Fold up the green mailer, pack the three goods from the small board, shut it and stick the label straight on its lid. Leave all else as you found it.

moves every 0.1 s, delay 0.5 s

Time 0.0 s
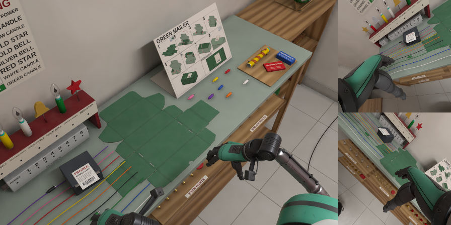C550 R549744386500600499413500549096t515488623i521606624m504606625r487607622l472604602e632740342 L466733331500600499587500451096t515512623i521394624m504394625r487393622l472396602e468705238

hold
R500503500 L500503500e502510502
R500510500e498511499 L500511500e505529505
R500520501499500499500e495521499 L500521500e507547508
R499530502499500498500e495526498 L499527500e509555509
R498536502499500497500e497524498 L499529501500500499500e510555509
R498535501499500497500e499522499 L500526500e509549509
R499531500498500498500e499521501 L501522499e508545510
R499525500498500498500e498521503 L501516499500500501500e508542513
R499515500e497517505 Le509536514
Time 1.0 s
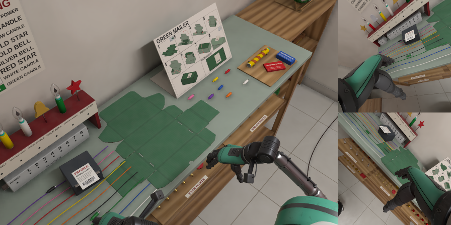C550 R549752386501600498413502549096t515488623i521606624m504606625r487607622l472604602e631747341 L466740331500600500587499451096t515512623i521394624m504394625r487393622l472396602e471721240

L500501500500500501500
hold
Le503500501
R501501499
hold
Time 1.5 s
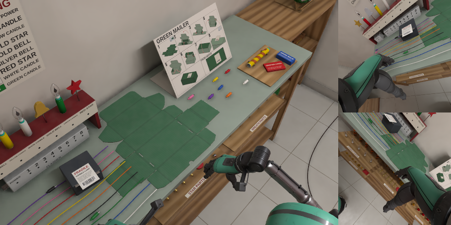C550 R548766386505600496413507549096t515488623i521606624m504606625r487607622l472604602e631756341 L466750331501600500587499451096t515512623i521394624m504394625r487393622l472396602e474740244

hold
B500496500
B499490500
B499482499
B498475499
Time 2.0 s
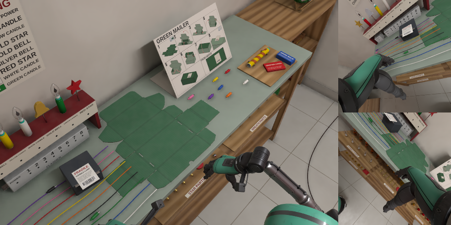C550 R548766386505600496413506549096t515488623i521606624m504606625r487607622l472604602e630758342 L466750331500600500587500451096t515512623i521394624m504394625r487393622l472396602e476745247

B498469498
B497463498
B497457498
B496452499
B496449498
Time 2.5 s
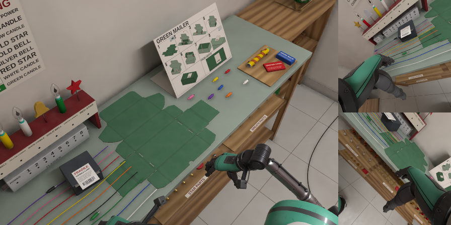C550 R551766390505600496413507549096t515488623i521606624m504606625r487607622l472604602e632758345 L468750334500600500587500451096t515512623i521394624m504394625r487393622l472396602e478745250

B495445497
B495442497
B495441498
B496441498
R500500500 B496441497
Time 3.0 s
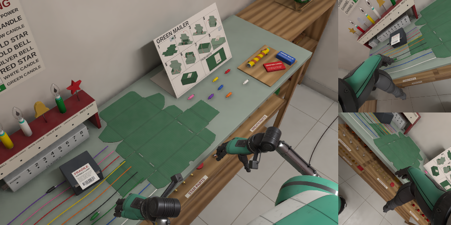C550 R563766408505600496413507549096t515488623i521606624m504606625r487607622l472604602e643758361 L480750353500600500587500450096t515512623i521394624m504394625r487393622l472396602e489745267

B496442497
B495444498
B496447498
B496451498
B497456498
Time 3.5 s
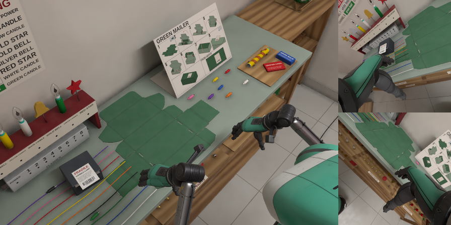C550 R581766433505600496414507550096t515488623i521606624m504606625r487607622l472604602e660758384 L498750378500600500586500450096t515512623i521394624m504394625r487393622l472396602e505745291

B497461498
B498467498
B498474499
B498481499
B499488500
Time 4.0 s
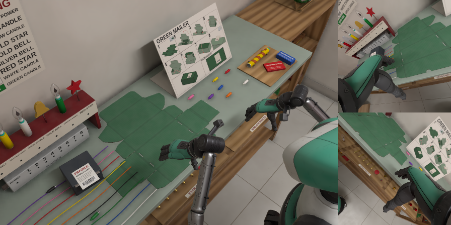C550 R597767455505600496414507551096t515488623i521606624m504606625r487607622l472604602e677758406 L514750401500600499586500449096t515512623i521394624m504394625r487393622l472396602e521745315

hold
hold
hold
hold
hold
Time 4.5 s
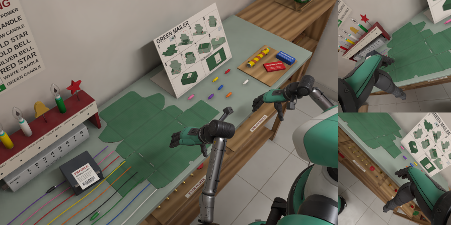C550 R606767467505600495414507551096t515488623i521606624m504606625r487607622l472604602e686758419 L522750413500600499586500448096t515512623i521394624m504394625r487393622l472396602e530745328

hold
hold
hold
R479496502500498500500 L485500502502507501500e492495490
R457493504501496501500 L471501506503513502500e487493481
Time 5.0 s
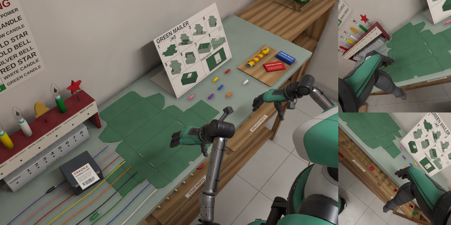C550 R606766467505600496414507551096t515488623i521606624m504606625r487607622l472604602e687758420 L522750413500600500586500449096t515512623i521394624m504394625r487393622l472396602e530745329

R445490505501495501500 L461502507504516502500
R444490505501495502500 L461504507504517502500
R445490505501495502500 L461503506504517503500
R446490505501495502500e462486540 L462502506504517503500
R446490505501495502500e458488534 L462501507505517503500
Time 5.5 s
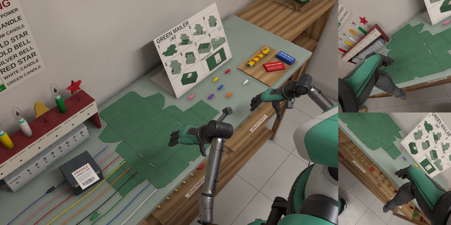C550 R601766467505600496413506550096t515488623i521606624m504606625r487607622l472604602e686758423 L519750414499600501583501444096t515512623i521394624m504394625r487393622l472396602e529745328

R445490505501495503500e455491527 L461502507505517503500
R445490505501495503500e452494521 L461502507505517503500
R445490505500495503500e448497514 L461502507504517503500
R445490505500495502500e446498508 L461502507504517503500
R445490505501495502500 L461502507505517503500
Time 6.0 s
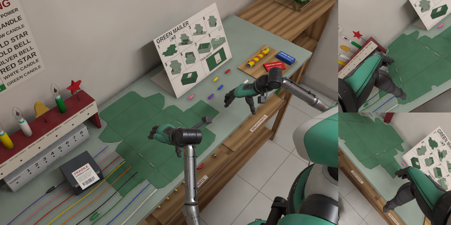C550 R573761470504600498409505541096t515488623i521606624m504606625r487607622l472604602e670751448 L500751418497600507562508422096t515512623i521394624m504394625r487393622l472396602e525742320

R445490505501495503500 L461502506505517503500
R448491504501495503500 L464502506504516502500
R466494502 L477501504503511502500
R486497500 L491500502
hold
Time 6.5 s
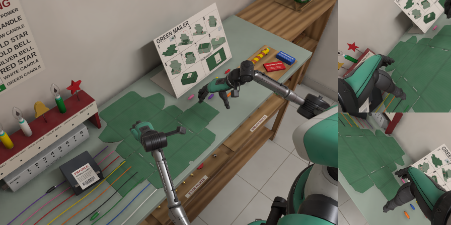C550 R546756473503600499406503533096t515488623i521606624m504606625r487607622l472604602e645747458 L480753422496599515536515408096t515512623i521394624m504394625r487393622l472396602e522738320

R501498499
hold
hold
R502513506500504499500 L490508504505495501500
R505525513499508498500 L481515507510491503500
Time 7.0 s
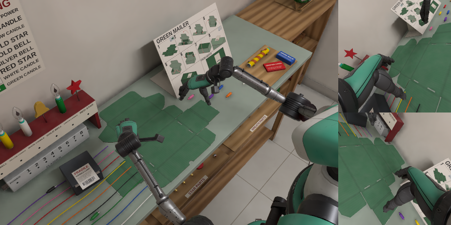C550 R529754474501600500404501528096t515488623i521606624m504606625r487607622l472604602e626745458 L468754425496598520518521404096t515512623i521394624m504394625r487393622l472396602e521731327

R506532517498511497500 L476520509513489505500
R505531517499511497500 L476519509513489506500
R505532516499511497500 L476520508513488505500
R505531515499511497500 L476520508513488505500
R504529513499509497500 L477521508514489505500
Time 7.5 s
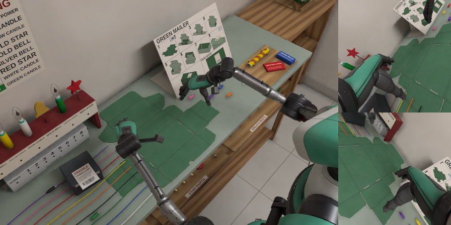C550 R529757475501600500405501531096t515488623i521606624m504606625r487607622l472604602e626745457 L466755426494597524522525406096t515512623i521394624m504394625r487393622l472396602e521732326

R503526511500507498500 L478521508513489505500
R502523507500504499500 L484523506510491504500
R502519503 L490522504506494503500
R501516501500501500500 L495522501503497502500
R500513500 L498519500
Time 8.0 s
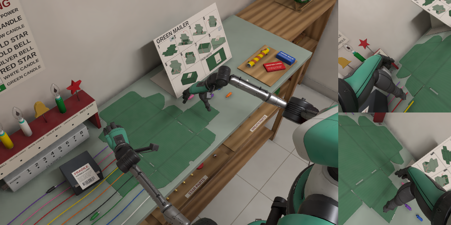C550 R532773484506600496413507549096t515488623i521606624m504606625r487607622l472604602e629749455 L453765431480588543536547419096t515512623i521394624m504394625r487393622l472396602e525739328

R500509499 L500512500
hold
hold
hold
R504504497 L504501500
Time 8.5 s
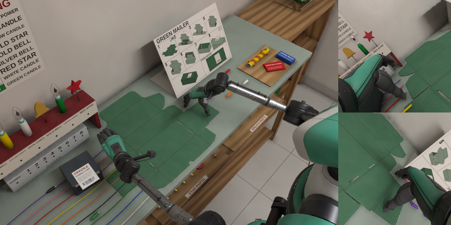C550 R533783486507600495416509553096t515488623i521606624m504606625r487607622l472604602e630751454 L447776433471581551541559430096t515512623i521394624m504394625r487393622l472396602e529741334

R507503494 L509501500
R511503496m501499501 L514502503499501499500t500502500
R514502500m501495502 L516503506497503498500
R518502497499499498500m501494502 L519503500496504498500t502503499
R520502490m500493502 L521503491495503498500e500514476
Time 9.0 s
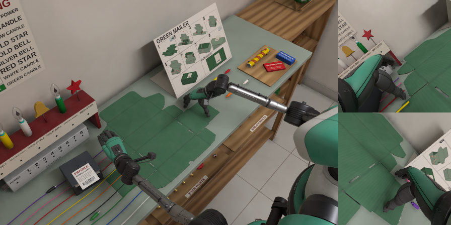C550 R533784486505600496416507554096t515488623i521606624m504608625r487607622l472604602e631752453 L447777433470581550541558430096t515511623i521394624m504394625r487393622l472396602e530741334

R521503484499499498500 L523503483495502497500t504504499
R521503481m499492502 L523503482495502497500
R522503481498499498500 L523504482496503497500t503505499
R522503482498498498500m499493501 L523504483496503497500
R522503483m500493501 L523504482495503497500t502504499
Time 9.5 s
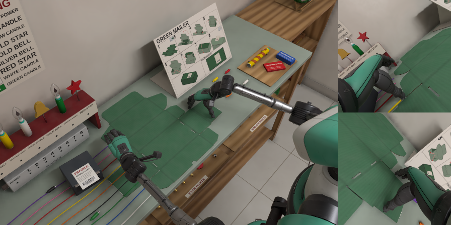C550 R540784484506600497415507553096t515488623i521606624m505610625r487607622l472604602e638753453 L455778432474584547540554426096t514509624i521394624m504394625r487393622l472396602e530746328

R521503482499499498500 L523504482495503497500
R522503483499499498500i500499500 L524504483495503497500t501504499
R523503485499498498500m501494501 L525504485495502497500t500504499
R524502489 L527504487496502498500
R525502492498498498500m501495501 L528503489497501499500
